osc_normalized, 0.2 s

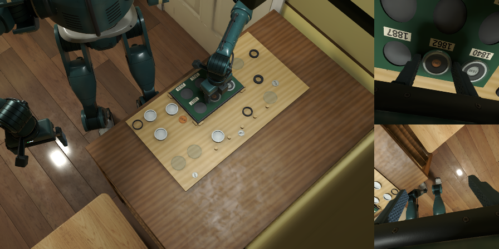R 510 -219 1094, 0 0 -100, 0 -100 0, 110. L 359 348 841, 0 1 -100, -43 90 0, 57. Base. Camera 981 52 2141, -38 12 -92, 27 96 1

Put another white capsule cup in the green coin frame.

[0.000, 0.000, 0.000, 0.000, 0.000, 0.000, -1.00, -0.001, 0.002, 0.001, 0.000, 0.000, 0.000, -0.19, 0.000, 0.000, 0.000]
